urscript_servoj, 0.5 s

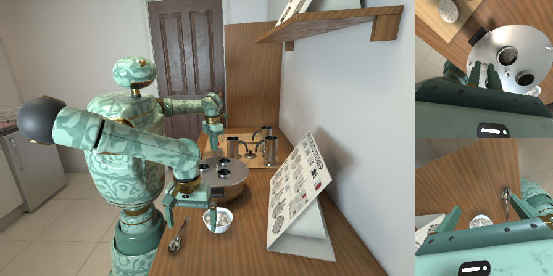R joints 6 118 -11 124 -94 74 -76, 364 -421 961, 0 0 -100, -99 10 0, 110. L joints 94 23 -74 115 -137 132 -103, 401 58 997, 0 1 -100, 56 -83 -1, 17. Torso joints 277. Base. Camera 474 -916 1388, -10 94 -33, 99 8 -6
servoj([0.1056, 2.0550, -0.1894, 2.1650, -1.6415, 1.2909, -1.3324]) # right
rq_move(0) # right
servoj([1.6464, 0.3971, -1.2974, 2.0095, -2.3964, 2.3076, -1.7917]) # left
rq_move(216) # left
set_torso([0.277])
set_base([0.000, 0.000, 0.0000])

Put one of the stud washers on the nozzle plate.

servoj([0.1030, 2.0532, -0.1879, 2.1639, -1.6416, 1.2902, -1.3322]) # right
servoj([1.7157, -0.0614, -1.4068, 1.6739, -2.3268, 2.1467, -2.2511]) # left
rq_move(255) # left
set_base([0.000, 0.000, 0.0003])
